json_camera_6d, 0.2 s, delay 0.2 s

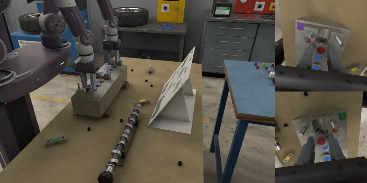R -222 -29 993, 0 87 49, -97 -12 22, 33. L -144 -183 1271, 0 87 49, 97 12 -21, 33. Base. Camera 627, 0 -87 -49
{"right": {"position": [-0.222, -0.029, 0.993], "rotation": [-0.252, 0.476, -0.843, -0.968, -0.124, 0.219], "gripper": 0.033}, "left": {"position": [-0.144, -0.183, 1.271], "rotation": [0.244, -0.476, 0.845, 0.970, 0.119, -0.213], "gripper": 0.033}, "base": [0.000, 0.000, 0.000]}

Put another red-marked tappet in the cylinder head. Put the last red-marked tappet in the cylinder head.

{"right": {"position": [-0.222, -0.025, 0.995], "rotation": [-0.253, 0.477, -0.842, -0.968, -0.123, 0.221], "gripper": 0.000}, "left": {"position": [-0.145, -0.180, 1.273], "rotation": [0.244, -0.476, 0.845, 0.970, 0.118, -0.214], "gripper": 0.024}, "base": [0.000, 0.000, 0.000]}
